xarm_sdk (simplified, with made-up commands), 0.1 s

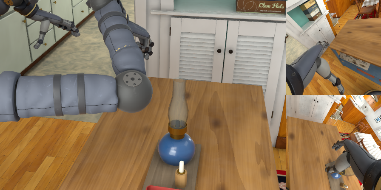R 563 -135 274, 0 0 -100, 100 -6 0, 74, tips 15 2 125, 24 91 126, 6 92 125, -10 40 66, -21 39 60. L 475 187 250, 5 -25 -97, -100 -3 -4, 96, tips 16 36 107, 21 -130 107, 4 -130 108, -13 -131 104, -30 -123 85. Base. Camera -109 -1003 719, 56 69 -46, 77 -63 0
right.set_servo_cartesian([562.5, -135.4, 273.5, 179.9, 0.0, 86.7])
right.set_gripper_position(659)
right.move_thumb(15.2, 1.6, 124.5)
right.move_index(23.8, 90.5, 125.6)
right.move_middle(6.0, 91.7, 125.3)
right.move_ring(-10.1, 40.2, 66.5)
right.move_little(-21.1, 39.4, 59.6)
left.set_servo_cartesian([475.4, 186.6, 250.5, -177.5, -14.6, -89.0])
left.set_gripper_position(850)
left.move_thumb(15.5, 35.9, 106.6)
left.move_index(21.0, -129.8, 106.7)
left.move_middle(3.9, -130.5, 108.3)
left.move_ring(-12.7, -130.9, 104.4)
left.move_little(-30.4, -123.4, 85.5)
base.move(0.0, 0.0, 0.0)

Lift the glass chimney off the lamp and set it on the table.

right.set_servo_cartesian([562.5, -158.0, 280.4, 180.0, 0.0, 84.6])
right.set_gripper_position(609)
right.move_thumb(15.2, 6.4, 124.9)
right.move_index(23.9, 88.2, 125.7)
right.move_middle(6.0, 88.9, 125.3)
right.move_ring(-10.1, 40.3, 65.4)
right.move_little(-20.8, 39.3, 59.6)
left.set_servo_cartesian([482.8, 136.4, 233.9, -175.9, -21.2, -88.9])
left.move_thumb(15.4, 36.2, 107.1)
left.move_index(20.9, -129.6, 107.2)
left.move_middle(3.9, -130.4, 108.0)
left.move_ring(-12.6, -130.9, 104.4)
left.move_little(-30.3, -124.1, 84.3)
base.move(0.2, 0.0, 0.0)
